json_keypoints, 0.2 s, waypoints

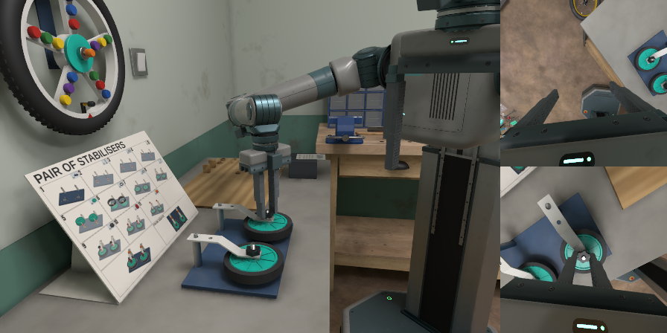R 549 -142 79, 0 0 -100, -99 -10 0, 30. L 562 301 304, 0 0 -100, 26 -97 0, 128. Base. Camera 978 519 442, -48 -83 -29, -86 51 -4
{"right": {"points": [548.7, -141.1, 198.8, 573.5, -139.0, 78.8, 523.6, -144.1, 78.9]}, "left": {"points": [562.3, 300.3, 423.9, 581.5, 229.1, 303.7, 543.4, 372.1, 304.0]}, "base": [0.0, 0.0, 0.000]}

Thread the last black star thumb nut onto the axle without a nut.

{"right": {"points": [547.8, -141.1, 198.1, 579.3, -138.3, 78.3, 517.3, -144.7, 78.0]}, "left": {"points": [562.2, 299.9, 423.9, 581.5, 228.8, 303.7, 543.4, 371.9, 304.1]}}
